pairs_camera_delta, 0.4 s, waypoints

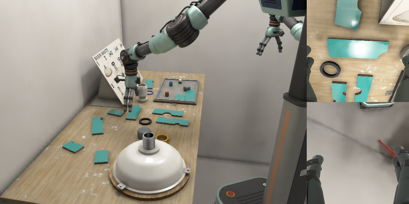R 683 -297 1619, 1 90 43, -95 15 -28, 126, tips 0 -75 146, 12 74 147, -12 74 147. L -101 2 1349, 1 90 44, 20 -43 88, 126, tips 0 89 137, 12 -88 138, -12 -88 138. Base. Camera 643, -1 -90 -43

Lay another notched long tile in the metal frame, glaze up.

R: position x=+0 y=+0 z=+1 rotation rx=+0.0 ry=+0.0 rz=+0.1 | L: position x=+2 y=+42 z=+21 thumb thumb_x=+0 thumb_y=+0 thumb_z=+0 index index_x=+0 index_y=+0 index_z=+1 middle middle_x=+0 middle_y=+0 middle_z=+1 | base forward=-1 left=+1 turn_left=+0.0
